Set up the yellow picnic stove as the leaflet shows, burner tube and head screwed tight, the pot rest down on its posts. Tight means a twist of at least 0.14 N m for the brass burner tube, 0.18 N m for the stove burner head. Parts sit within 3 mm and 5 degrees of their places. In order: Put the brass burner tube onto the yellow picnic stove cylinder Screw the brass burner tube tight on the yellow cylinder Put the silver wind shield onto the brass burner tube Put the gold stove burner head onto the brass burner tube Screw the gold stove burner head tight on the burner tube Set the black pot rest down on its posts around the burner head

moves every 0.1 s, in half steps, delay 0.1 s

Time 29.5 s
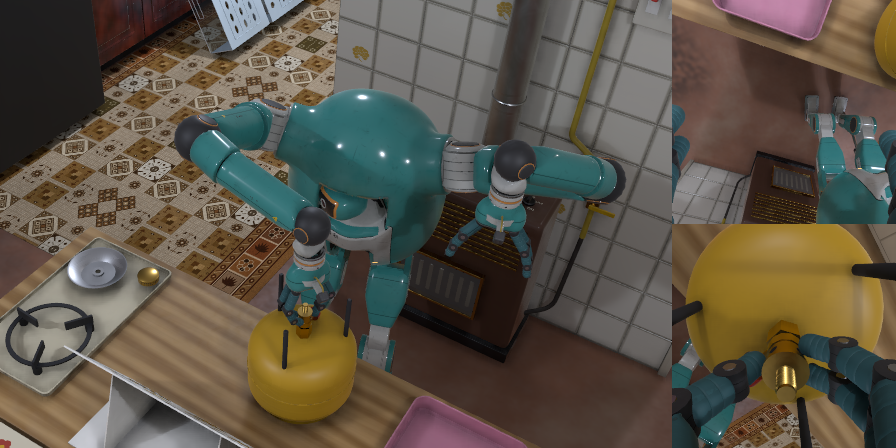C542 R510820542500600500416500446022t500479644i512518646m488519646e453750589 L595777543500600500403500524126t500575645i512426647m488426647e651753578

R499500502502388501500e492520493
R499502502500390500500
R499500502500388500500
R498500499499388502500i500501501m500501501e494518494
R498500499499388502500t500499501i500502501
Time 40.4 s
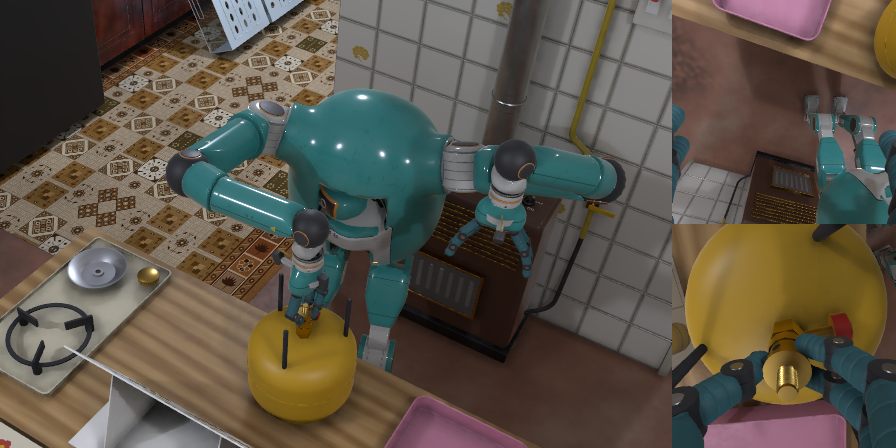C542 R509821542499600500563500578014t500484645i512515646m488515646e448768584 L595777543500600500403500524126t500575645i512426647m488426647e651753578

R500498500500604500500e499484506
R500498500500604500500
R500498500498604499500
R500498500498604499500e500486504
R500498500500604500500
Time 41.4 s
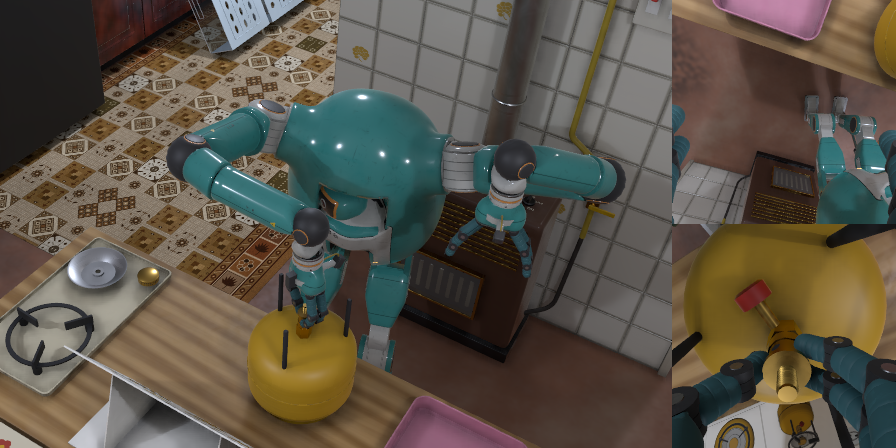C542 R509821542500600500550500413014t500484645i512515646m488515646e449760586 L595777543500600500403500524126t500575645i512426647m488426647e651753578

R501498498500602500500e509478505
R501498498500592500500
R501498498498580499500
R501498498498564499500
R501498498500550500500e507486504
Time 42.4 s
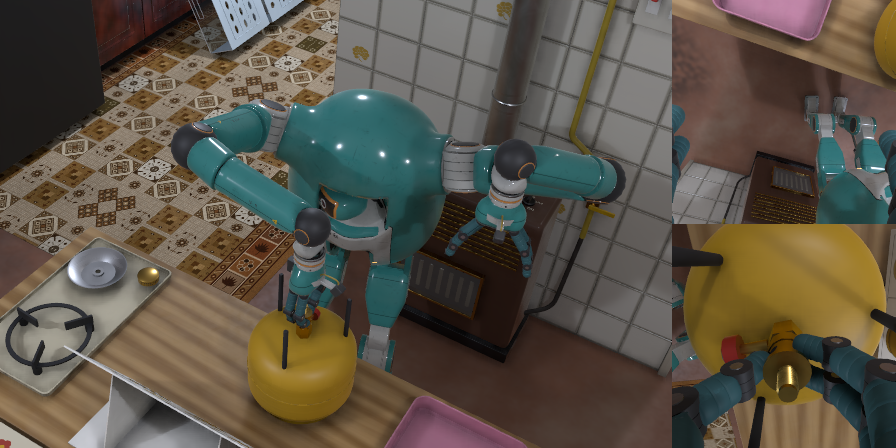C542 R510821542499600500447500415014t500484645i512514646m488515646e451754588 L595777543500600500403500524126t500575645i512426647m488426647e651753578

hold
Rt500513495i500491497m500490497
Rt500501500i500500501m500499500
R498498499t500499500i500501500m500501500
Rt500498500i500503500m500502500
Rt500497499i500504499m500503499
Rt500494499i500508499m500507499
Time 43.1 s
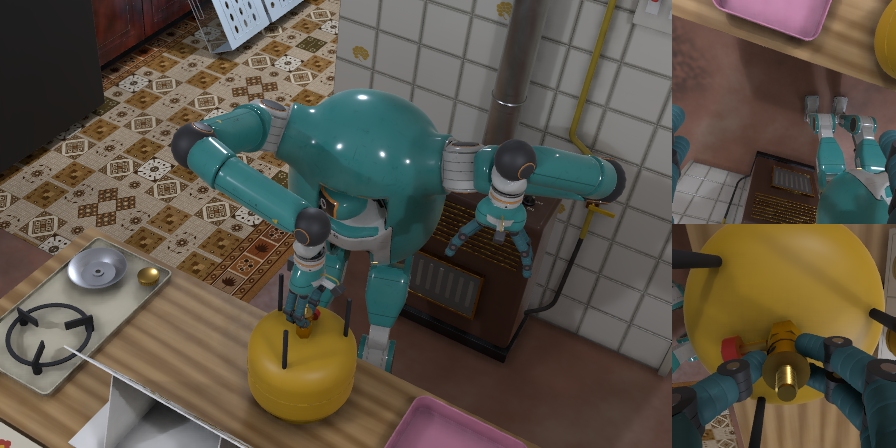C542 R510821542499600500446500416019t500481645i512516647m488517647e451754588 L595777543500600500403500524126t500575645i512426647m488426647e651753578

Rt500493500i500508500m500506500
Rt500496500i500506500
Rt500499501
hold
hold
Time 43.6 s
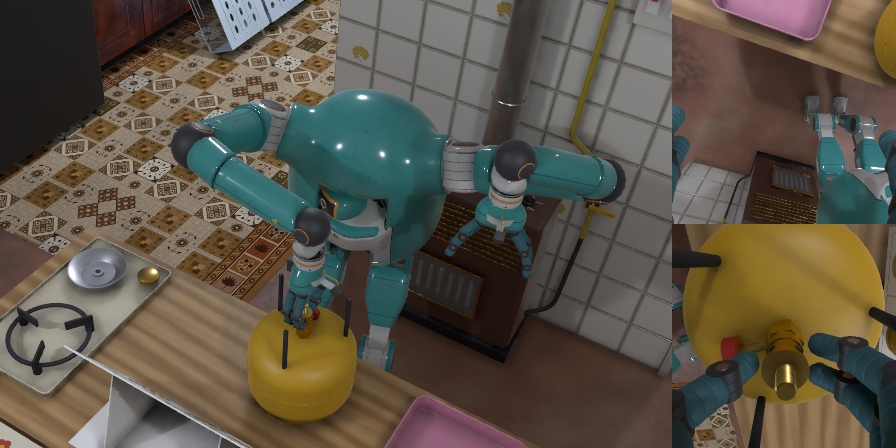C542 R510821542499600500445500416032t500475646i512525646m488524647e451754588 L595777543500600500403500524126t500575645i512426647m488426647e651753578

hold
R500490500500494500500
R500474500500484500500
R500462500500468500500
R500460500500448500500
R498462499500434500500
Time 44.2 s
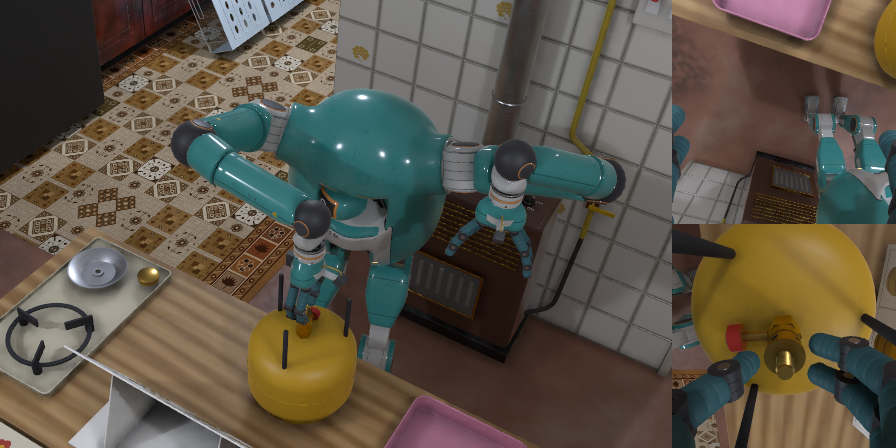C542 R510815542500600500461500408032t500475646i512525646m488524647e451753588 L595777543500600500403500524126t500575645i512426647m488426647e651753578

R498466499500430500500e501494503
R498468499500430500500
R500466500500430500500
R500466500500434500500
R500462500499436502500
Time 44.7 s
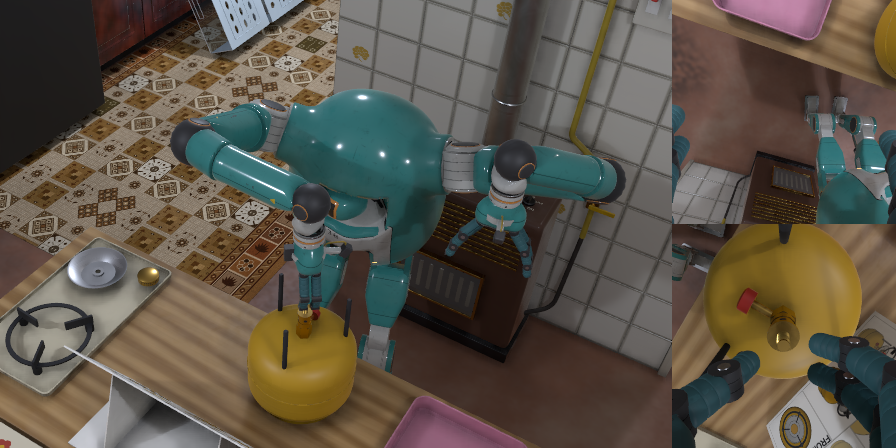C542 R509805542501600500525500403032t500475646i512525646m488524647e451752589 L595777543500600500403500524126t500575645i512426647m488426647e651754578

R500470500499452502500
hold
R498498499502494501500
R498500499
hold
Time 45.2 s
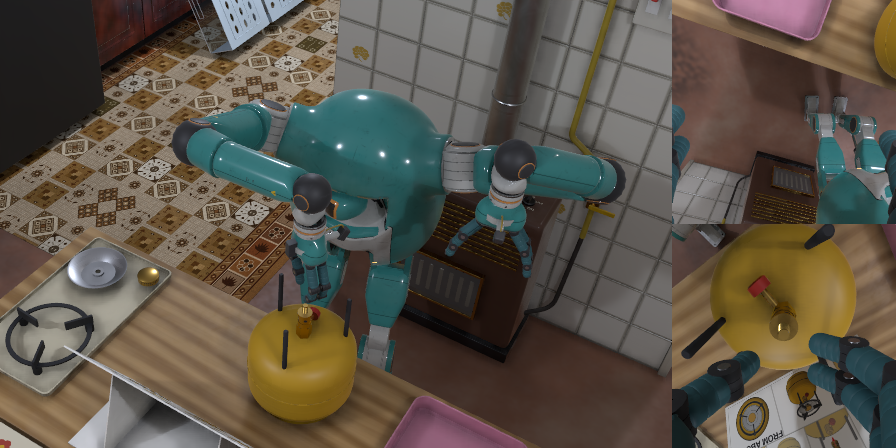C542 R509801542500600500550500414032t500475646i512525646m488524647e451752588 L595777543500600500403500524126t500575645i512426647m488426647e651754578

hold
Rt500497501i500502501m500503501
Rt500485504i500514504m500515504
Rt500468504i500529504m500528503
Rt500460500i500542500m500541500
Rt500467496m500537496
Rt500481496i500523496
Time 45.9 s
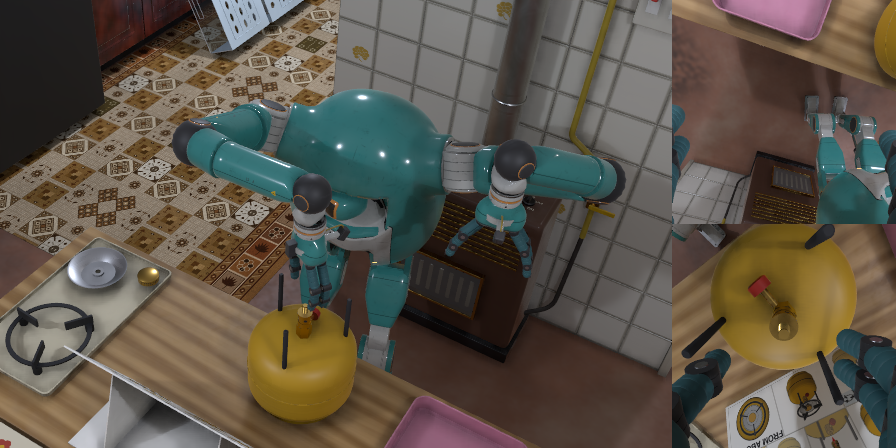C542 R509801542500600500550500414087t500446650i512551651m488550651e452752588 L595777543500600500403500524126t500575645i512426647m488426647e651754578

Rt500489497i500510497
Rt500494498
Rm500501500
Rt500499500
R489500507t500509500i500492500m500491500
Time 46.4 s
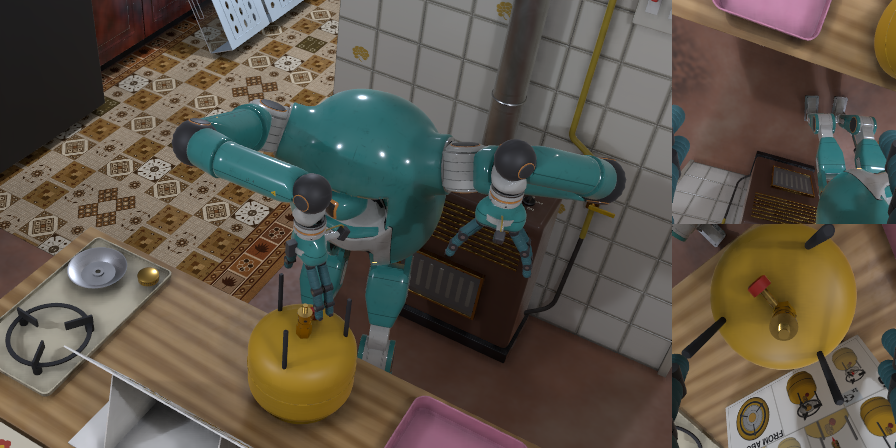C542 R509801542500600500550500414126t500425645i512573647m488574646e452752588 L595777543500600500403500524126t500575645i512426647m488426647e651754578

R468500521t500513500i500488500m500488500e466494520
R446502534i500489500m500489500e444494533
R431506544t500509500i500489500m500489500e432498542
R418514550t500507500i500489500m500489500e419508553
R407520555t500507500i500489500m500489500e413514563
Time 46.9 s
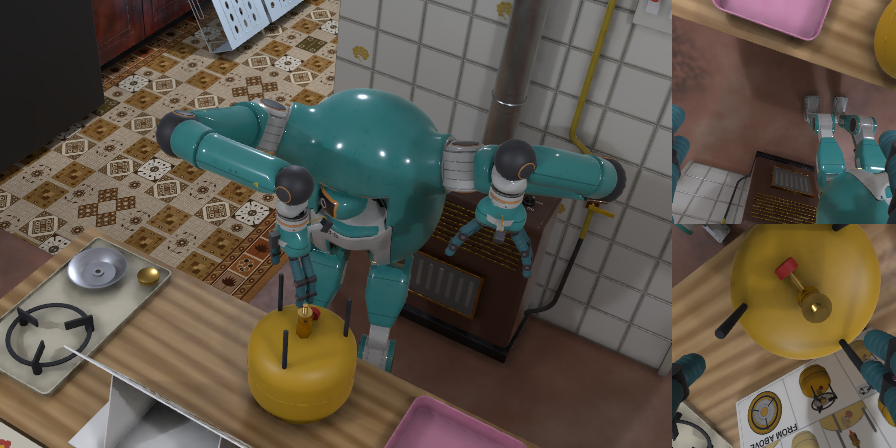C542 R499801548500600500550500414105t500438646i512560647m488560647e441751595 L595777543500600500403500524126t500575645i512426647m488426647e651753578

R402528559500500500500t500506500i500489500m500489500e412518574
R401536561t500506500i500489497m500489497e419522578
R403542562t500507500i500489493m500489493e424526585
R404548560t500508500i500488487m500488487e432526590
R402550559t500509497i500488487m500488487
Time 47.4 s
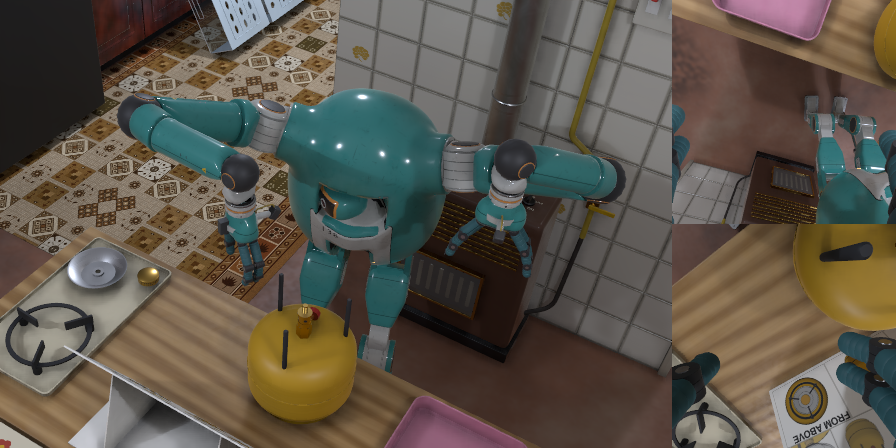C542 R473809564500600499550499414077t500448646i512542644m488542644e418756615 L595777543500600500403500524126t500575645i512426647m488426647e651753578

R402548559502498501500t500509494i500489491m500489491
R404550560t500509491i500490496m500490496
R405548558t500511487i500498498m500498498
R405548558t500511489i500496499m500496499
R404548560t500509493
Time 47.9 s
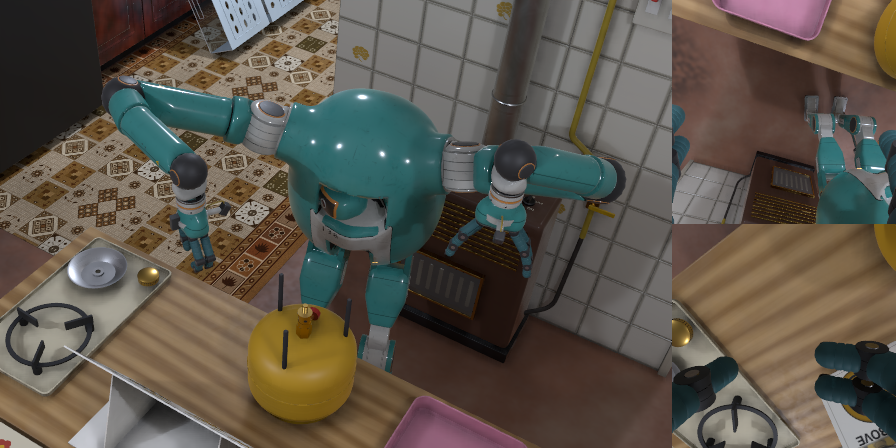C542 R447823580501600500551500414045t500463636i512526631m488526631e405764643 L595777543500600500403500524126t500575645i512426647m488426647e651753578

R403550562t500506498
R404548560i500500501m500499500
R404548560501498503500t500497503i500496499m500496499
R402550559t500502500i500499500m500499500
R402550559t500503499e514504561
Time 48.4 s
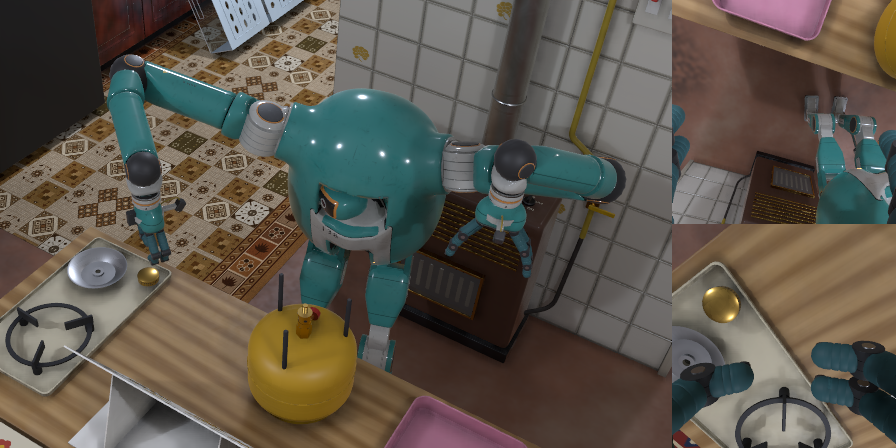C542 R421836596501600500552500414034t500472630i512524631m488524630e405766669 L595777543500600500403500524126t500575645i512426647m488426647e651753578

R404548560i500501500e514506556
R406546559i500501500m500501500
R413546556
R420544551
R431542544
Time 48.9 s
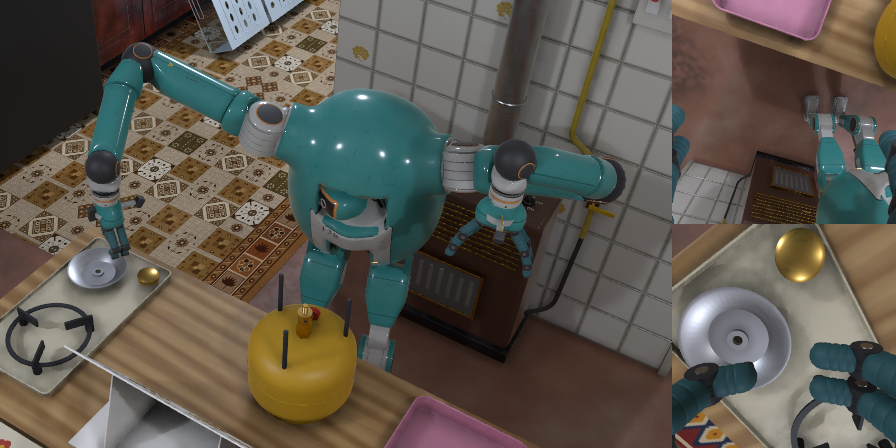C542 R396849612501600500552500414031t500475629i512523630m488523630e408766682 L595777543500600500403500524126t500575645i512426647m488426647e651753578

R446538534
R462536522
R479528513
hold
R500502500
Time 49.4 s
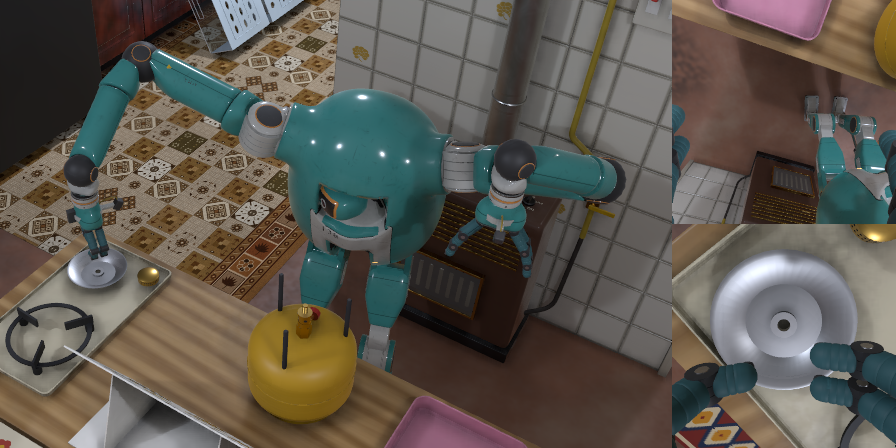C542 R383859620501600500552500414031t500475629i512523630m488523630e408766682 L595777543500600500403500524126t500575645i512426647m488426647e651753578

hold
hold
hold
R503522499
R504546500500498500500
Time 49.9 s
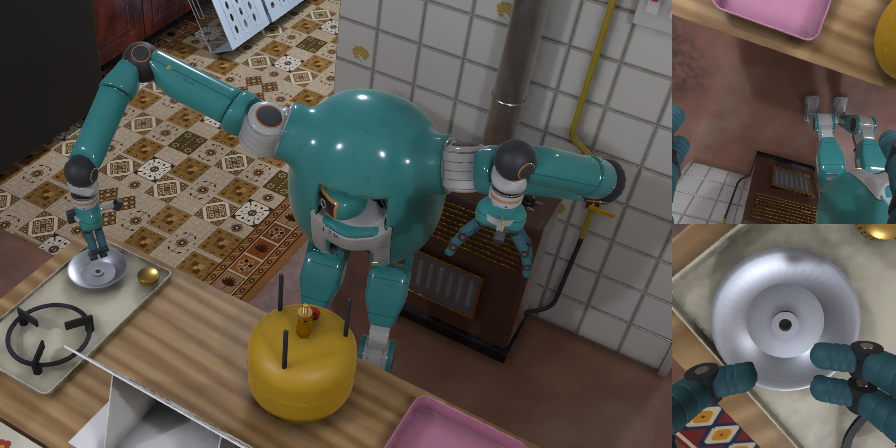C542 R383860620500600500552500414031t500475629i512523630m488523630e408766682 L595777543500600500403500524126t500575645i512426647m488426647e651753578

R504562500
R503564502
R502558501
R500548500
R500538500
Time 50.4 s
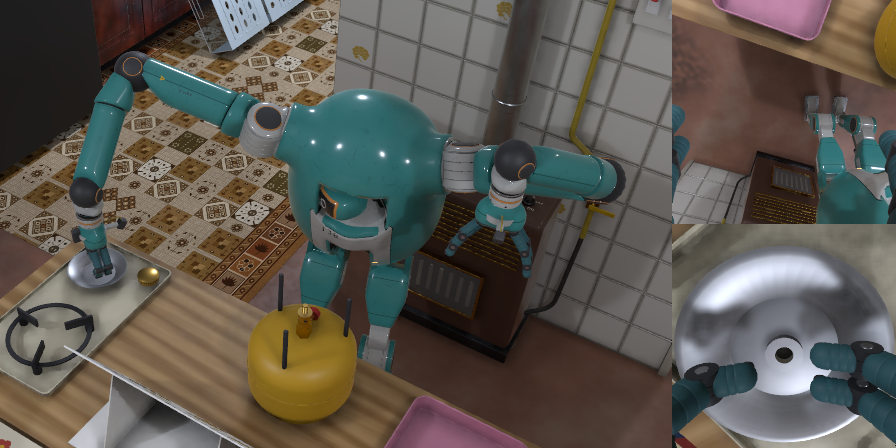C542 R384875620500600500552500415031t500475629i512523630m488523630e405768674 L595777543500600500403500524126t500575645i512426647m488426647e651753578

R500526500
R500512500
hold
hold
R502504501t500505500i500495500m500495500
hold
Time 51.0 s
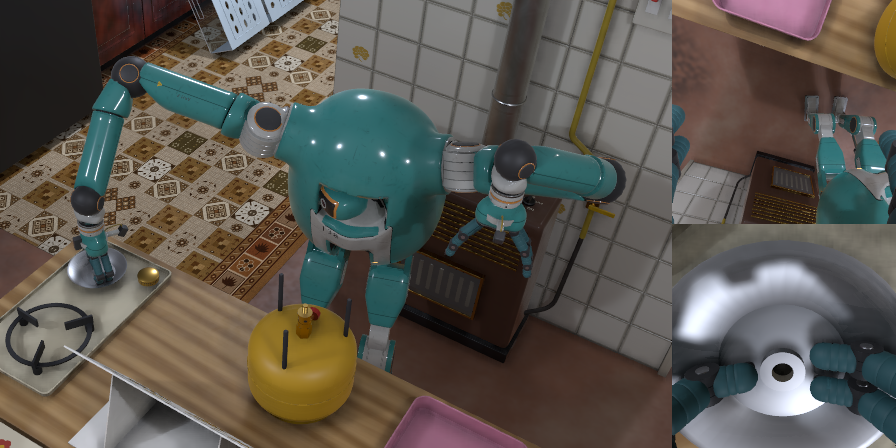C542 R384880620500600500552500415030t500476629i512523630m488523630e404769670 L595777543500600500403500524126t500575645i512426647m488426647e651753578

R500506500
R500506500t500498501i500496501m500496501
Ri500496501m500496501
R500506500i500496501m500496501
R499508502i500496500m500495500
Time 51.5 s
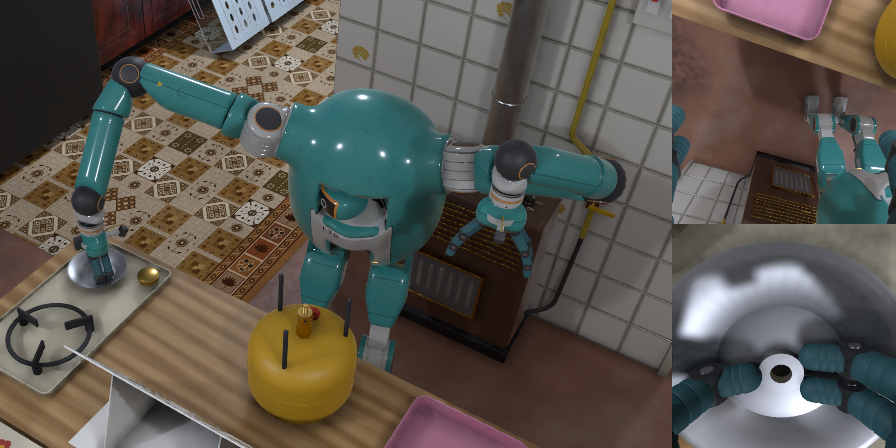C542 R384880620500600500552500415021t500478629i512516630m488516630e404769670 L595777543500600500403500524126t500575645i512426647m488426647e651753578

Ri500496500m500495500
Ri500496501m500498501
Rt500502500i500501500m500500501
Rt500508498i500497498m500496498
Rt500513495i500492496m500492496
Rt500516492i500488494m500488493
hold
R499504502t500516492m500486493
R499492502i500487494
R499476502
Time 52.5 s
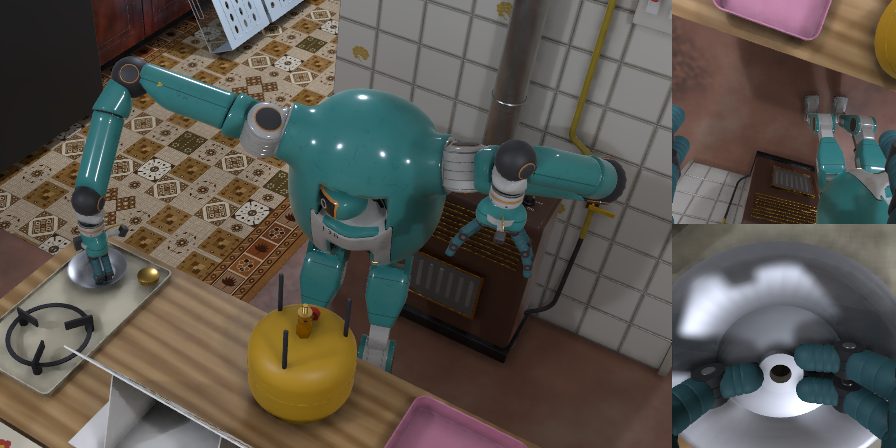C542 R384880620500600500552500415018t500479629i512514630m488515630e404769670 L595777543500600500403500524126t500575645i512426647m488426647e651753578

R503454499
R506438497e512492539
R515426490
R525418480
R541420468
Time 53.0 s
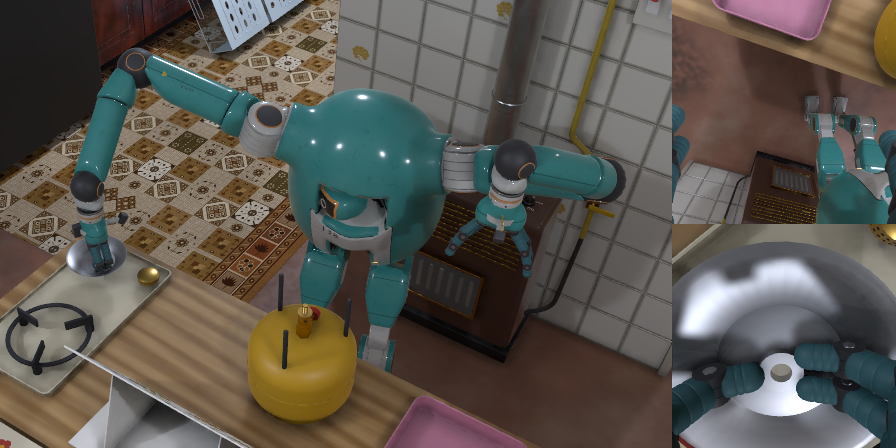C542 R386867619500600500552500415018t500479629i512514631m488515631e407767678 L595777543500600500403500524126t500575645i512426647m488426647e651753578

R554426457500502500500
R564436449
R570446446
R575452441
R576454440
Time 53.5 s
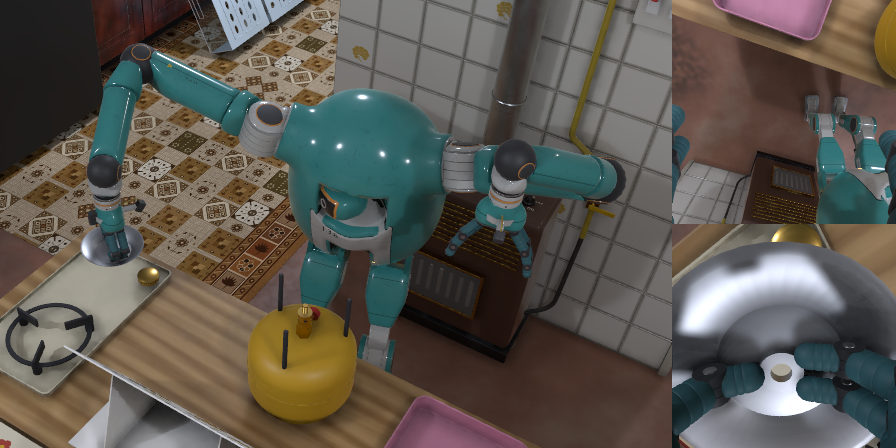C542 R400848608499600500552500414018t500480629i512514631m488515631e407766679 L595777543500600500403500524126t500575645i512426647m488426647e651753578

R576454440
R577454442
R577454442
R576454440499502497500
R575454441
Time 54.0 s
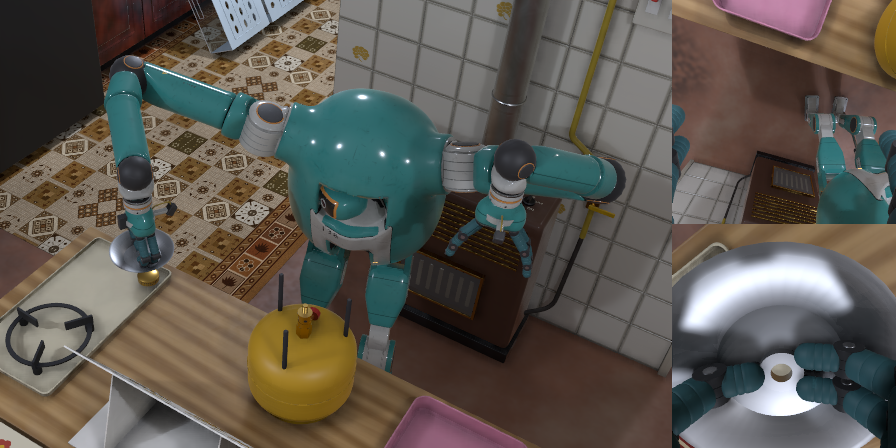C542 R421836592499600500552500414018t500480629i512514631m488515631e404766664 L595777543500600500403500524126t500575645i512426647m488426647e651753578

R575454441e503490419
R577454442t500515492i500486492e509484415
R575454441e514484414
R577456442e521484411
R575454441e529478413
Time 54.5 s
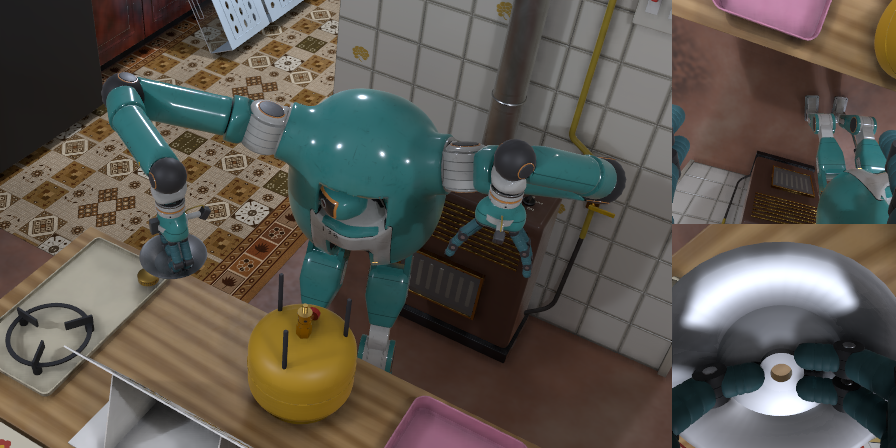C542 R441823576500600500551500414018t500479629i512514631m488515631e405764642 L595777543500600500403500524126t500575645i512426647m488426647e651753578

R577454442e534478416
R577454442
R577452442
R574454443500502500500
R577456442
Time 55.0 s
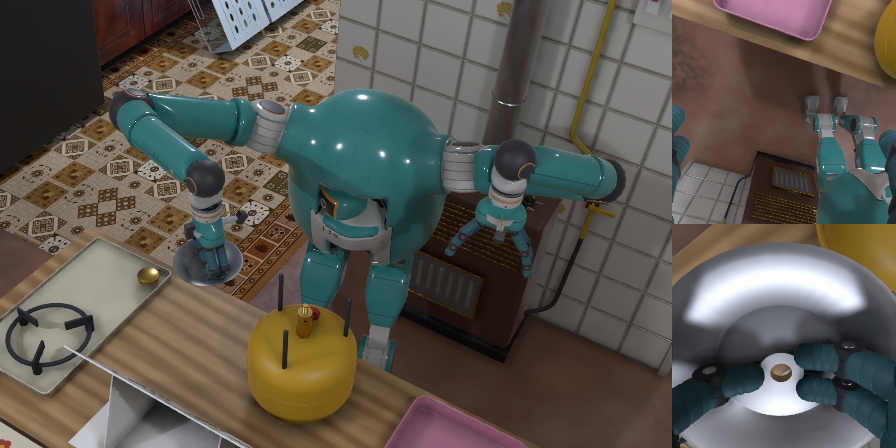C542 R461811561500600500551500414018t500479629i512514631m488515631e415758619 L595777543500600500403500524126t500575645i512426647m488426647e651753578

R580458444e564474433
R586468450
R592478456
R596494465
R595504474498500499500e567496451
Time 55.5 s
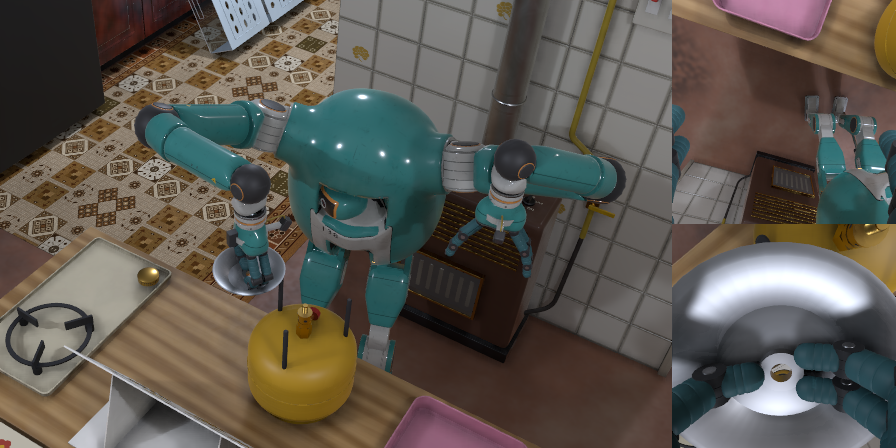C542 R484801547499600501550501414018t500479629i512514631m488515631e433753600 L595777543500600500403500524126t500575645i512426647m488426647e651753578

R588514483e557496464
R578518492e552498470
R562518496e542502475
R546516496e531504481
R524508498
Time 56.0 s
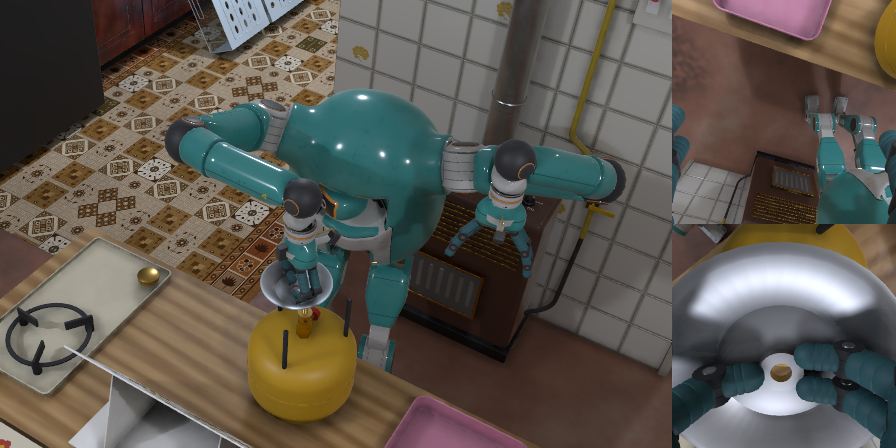C542 R506805542499600500550500413018t500479629i512514631m488515631e449753589 L595777543500600500403500524126t500575645i512426647m488426647e651753578

R509504500
hold
hold
R501514498498500499500
R502528497496500500500
